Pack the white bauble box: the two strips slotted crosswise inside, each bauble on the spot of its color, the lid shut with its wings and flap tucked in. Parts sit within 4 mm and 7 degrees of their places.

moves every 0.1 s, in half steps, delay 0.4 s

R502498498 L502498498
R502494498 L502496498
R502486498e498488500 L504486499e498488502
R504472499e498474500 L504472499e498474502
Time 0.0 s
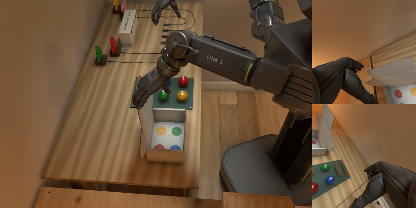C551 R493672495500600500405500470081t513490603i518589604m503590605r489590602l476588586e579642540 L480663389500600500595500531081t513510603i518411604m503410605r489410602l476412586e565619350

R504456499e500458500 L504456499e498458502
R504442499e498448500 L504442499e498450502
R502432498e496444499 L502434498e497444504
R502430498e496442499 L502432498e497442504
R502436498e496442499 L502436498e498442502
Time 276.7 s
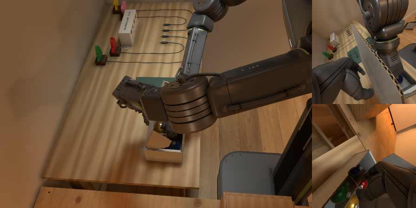C551 R488725400463588530479524405012t512522604i513557605m505537562r492534555l482533550e532642469 L473698395509596474495474404026t512487604i512434605m505463562r492466556l482467550e506608338

R487514508502500502500
R491510505
hold
hold
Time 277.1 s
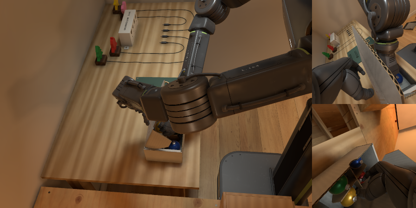C551 R486726402458584534477526406012t512522604i513557605m505537562r492534555l482533550e533644468 L473698395509596474495474404026t512487604i512434605m505463562r492466556l482467550e506608338

hold
R502500500
R500502500
R500504500
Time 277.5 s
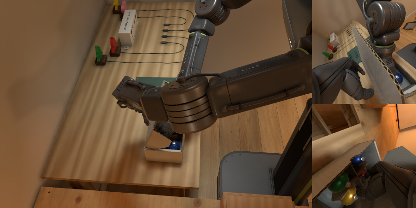C551 R484727403457584534477526406012t512522604i513557605m505537562r492534555l482533550e533644467 L473698395509596474495474404026t512487604i512434605m505463562r492466556l482467550e506608338

R500506500
R500504498
hold
R499498496
R499496496
R497496496
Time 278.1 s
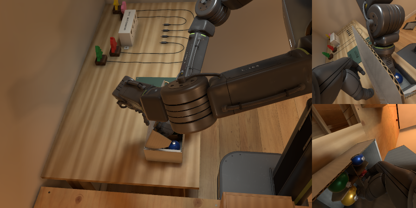C551 R484728403458584534477526406012t512522604i513557605m505537562r492534555l482533550e534645466 L473698395509596474495474404026t512487604i512434605m505463562r492466556l482467550e506608338

R499496496
R499496496
R499496494
R497496494
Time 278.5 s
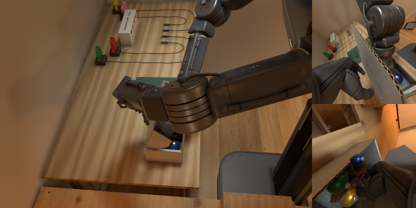C551 R483728402458584534477526406012t512522604i513557605m505537562r492534555l482533550e533645466 L473698395509596474495474404026t512487604i512434605m505463562r492466556l482467550e506608338

hold
R499496496
R499496496
R499496496
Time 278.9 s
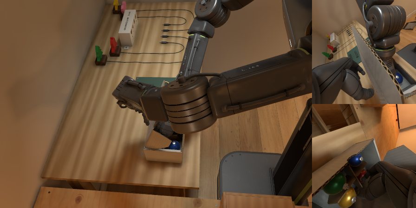C551 R482728401457584534477526406012t512522604i513557605m505537562r492534555l482533550e533644465 L473698395509596474495474404026t512487604i512434605m505463562r492466556l482467550e506608338

R499496494
R499496494
R499494494
R500494498
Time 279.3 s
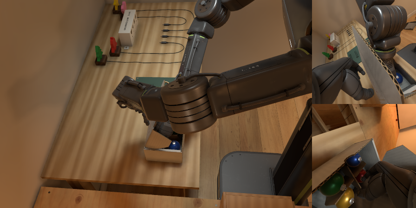C551 R482728400458584534477526406012t512522604i513557605m505537562r492534555l482533550e533644464 L473698395509596474495474404026t512487604i512434605m505463562r492466556l482467550e506608338

R504494503
R507494509
R510496513
R512500516
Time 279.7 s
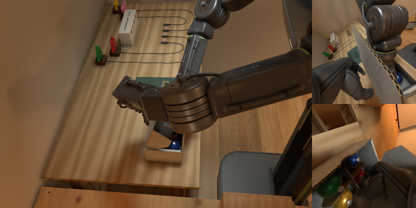C551 R481727399458584534477526406012t512522604i513557605m505537562r492534555l482533550e532644463 L473698395509596474495474404026t512487604i512434605m505463562r492466556l482467550e506608338

R512502516
R511502512e499496508
R507500507
hold
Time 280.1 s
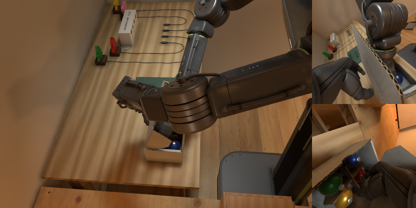C551 R482727401457584534477526406012t512522604i513557605m505537562r492534555l482533550e533644465 L473698395509596474495474404026t512487604i512434605m505463562r492466556l482467550e506608338

hold
hold
R502502502495500505500
R501506504489500509500
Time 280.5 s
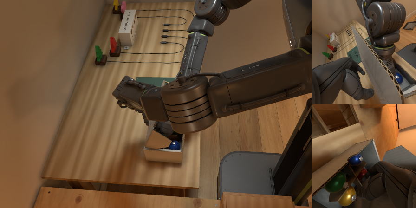C551 R483727402457584534477526406012t512522604i513557605m505537562r492534555l482533550e533643466 L473698395509596474495474404026t512487604i512434605m505463562r492466556l482467550e506608338

R501508504485500510500
R501508506485500510500
R501508504
R502508502493500505500
R500506500
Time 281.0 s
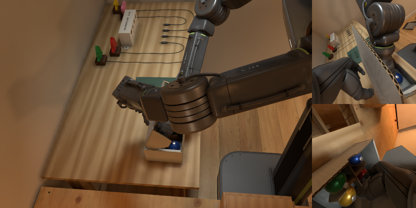C551 R483728402455584531476523405012t512522604i513557605m505537562r492534555l482533550e534645468 L473698395509596474495474404026t512487604i512434605m505463562r492466556l482467550e506608338

R501502496
R501500496
R501498496
R501498496
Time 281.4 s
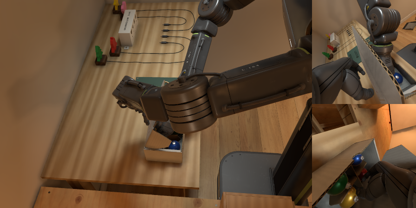C551 R483729403452584526476516404012t512522604i513557605m505537562r492534555l482533550e537648469 L473698395509596474495474404026t512487604i512434605m505463562r492466556l482467550e506608338

R499496494
R499496494
R499496494
R499496494
